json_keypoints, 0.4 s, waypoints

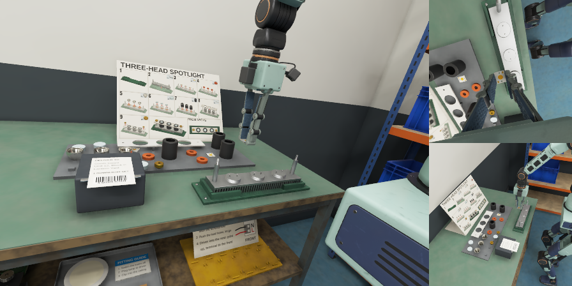R 419 69 142, 1 0 -100, -100 1 -1, 23. Base. Camera -16 397 291, 83 -45 -33, -42 -90 15
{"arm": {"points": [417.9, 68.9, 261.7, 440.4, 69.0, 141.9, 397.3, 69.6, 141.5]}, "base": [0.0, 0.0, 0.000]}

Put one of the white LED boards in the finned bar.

{"arm": {"points": [383.0, -24.5, 232.3, 401.9, -24.8, 112.4, 364.5, -24.2, 112.3]}, "base": [-0.1, 0.0, 0.000]}
